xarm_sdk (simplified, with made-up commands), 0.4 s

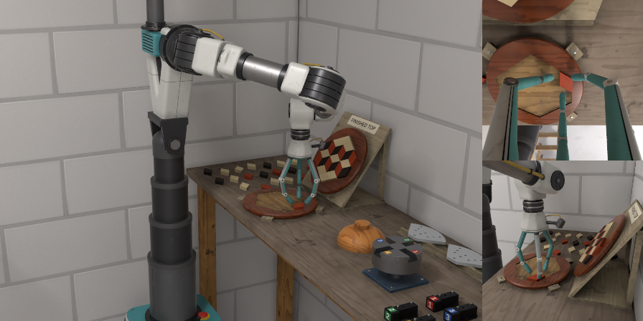R 367 -207 844, 1 0 -100, -50 -87 0, 43, tips 0 -28 199, 24 14 200, -24 14 200. Base. Camera -618 -1912 1596, 40 87 -30, 91 -42 0
arm.set_servo_cartesian([366.7, -207.4, 843.6, -179.8, -0.3, -29.8])
arm.set_gripper_position(209)
arm.move_thumb(0.0, -27.9, 199.3)
arm.move_index(24.0, 13.9, 199.7)
arm.move_middle(-24.2, 14.3, 199.5)
base.move(0.0, 0.0, 0.0)

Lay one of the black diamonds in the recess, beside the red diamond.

arm.set_servo_cartesian([372.0, -140.0, 875.2, -183.9, -7.6, -29.6])
arm.set_gripper_position(207)
arm.move_thumb(0.0, -28.3, 199.3)
arm.move_index(24.0, 13.8, 199.7)
arm.move_middle(-24.2, 14.2, 199.6)
base.move(-0.1, 0.1, 0.0)
